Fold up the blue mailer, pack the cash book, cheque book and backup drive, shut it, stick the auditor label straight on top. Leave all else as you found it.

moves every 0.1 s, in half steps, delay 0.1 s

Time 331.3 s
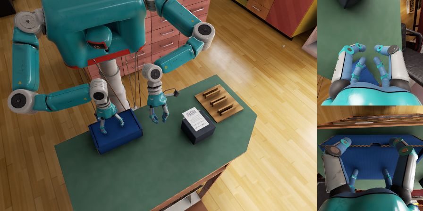C554 R443712380506599491595492470102t500440623i560500623m500556623r444500623e369667376 L502699379519585452568453444032t500523623i522500623m500478623r478500623e547642450

R501460497t500503500m500496501r501500501 L547510551502536451500
R502442493t500502500i497500501m500503500r497500500e509462482 L546510552502536451500
R491448480503500501500t500500501i499500500m500505499r497500499e496448476 L546510552500536451500
R479462465506500504500t500499500m500505499e480456479 L546510552500536451500
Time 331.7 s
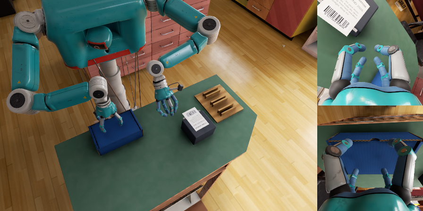C554 R444705378504600492595493469096t500443623i557500623m500553624r445500624e370663374 L513702390533576445529436429032t500523623i523500623m500478623r477500623e553638455

R472470457508500504500i501500500 L546512552502538451500
R472472457508500504500 L547510551502538451500
R472472457506500504500 L548510553501536453500
R473472459506500504500 L546510552499534456500
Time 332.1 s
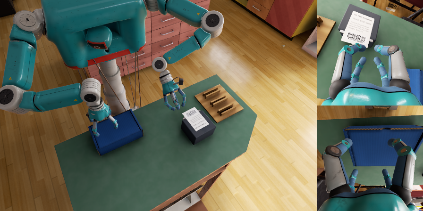C554 R438698370502600496595497469101t500442623i557500623m500557623r443500623e366655370 L523704400542562434484433427032t500523623i523500623m500478623r477500623e558635462

R483480474 L529506534500522470500
R493492492 L511500513500508487500
hold
L498498501
